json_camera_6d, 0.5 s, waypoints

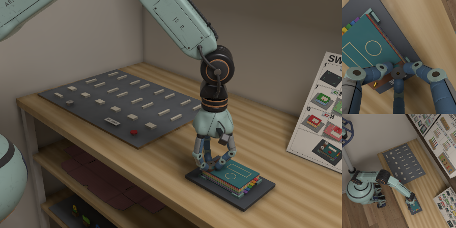R 97 119 948, -1 90 44, -94 -16 31, 22, tips 0 -20 146, 14 8 147, -17 10 147. Base. Camera 580, 2 -90 -44
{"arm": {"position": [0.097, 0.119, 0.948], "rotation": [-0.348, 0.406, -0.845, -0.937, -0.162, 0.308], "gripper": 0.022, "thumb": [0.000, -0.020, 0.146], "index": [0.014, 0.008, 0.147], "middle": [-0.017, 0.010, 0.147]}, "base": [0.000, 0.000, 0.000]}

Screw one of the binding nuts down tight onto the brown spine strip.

{"arm": {"position": [0.100, 0.120, 0.948], "rotation": [-0.633, 0.328, -0.701, -0.774, -0.286, 0.565], "gripper": 0.004, "thumb": [0.000, -0.005, 0.140], "index": [-0.003, -0.002, 0.136], "middle": [0.002, -0.001, 0.136]}, "base": [0.000, 0.000, 0.000]}
